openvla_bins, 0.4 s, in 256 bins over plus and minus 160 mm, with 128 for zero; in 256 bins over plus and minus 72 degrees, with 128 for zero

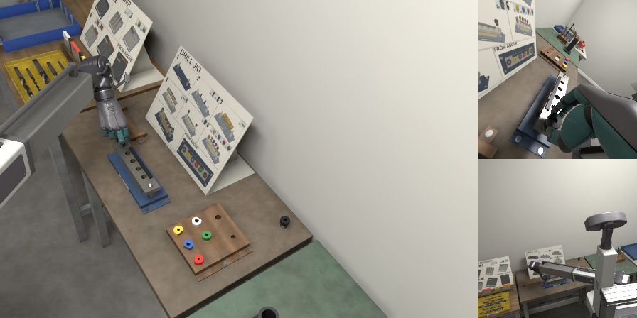R -375 -65 1398, -9 69 72, 49 66 -57, 23, tips 16 28 122, 24 66 123, 6 66 123, -8 29 65, -17 31 57. Base. Camera 1093, 9 -68 -72

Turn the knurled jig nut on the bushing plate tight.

129 128 128 135 73 70 72 127 122 129 129 132 128 128 132 128 128 128 128 128 128 128 128 128 128
